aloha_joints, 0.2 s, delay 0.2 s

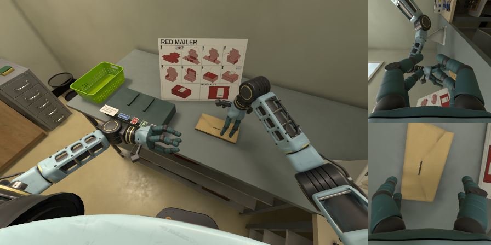R joints 42 19 -41 87 42 -96 38, 540 -105 870, 16 14 -98, 99 1 16, 112, tips 19 -69 129, 19 69 130, -19 69 129, -19 -69 130. L joints -5 52 -22 113 138 -58 -97, 346 81 960, 0 -100 0, 0 0 -100, 24, tips 18 20 131, 19 -20 131, -19 -20 131, -19 21 131. Torso joints 705. Base. Head 10 54. Camera 124 14 1395, 57 10 -81, 18 -98 0
[-0.095, 0.901, -0.391, 1.979, 2.402, -1.011, -1.699, 0.21, 0.018, 0.020, 0.131, 0.019, -0.020, 0.131, -0.019, -0.020, 0.131, -0.019, 0.021, 0.131, 0.733, 0.338, -0.711, 1.526, 0.726, -1.674, 0.666, 1.00, 0.019, -0.069, 0.129, 0.019, 0.069, 0.130, -0.019, 0.069, 0.129, -0.019, -0.069, 0.130, 0.705, 0.000, 0.000, 0.000, 0.181, 0.949]

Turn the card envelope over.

[-0.094, 0.900, -0.391, 1.977, 2.402, -1.012, -1.699, 0.21, 0.018, 0.020, 0.131, 0.019, -0.020, 0.131, -0.019, -0.020, 0.131, -0.019, 0.020, 0.131, 0.794, 0.247, -0.729, 1.384, 0.674, -1.847, 0.893, 1.00, 0.019, -0.069, 0.129, 0.019, 0.069, 0.130, -0.019, 0.069, 0.130, -0.019, -0.069, 0.129, 0.705, 0.000, 0.000, 0.000, 0.181, 0.949]
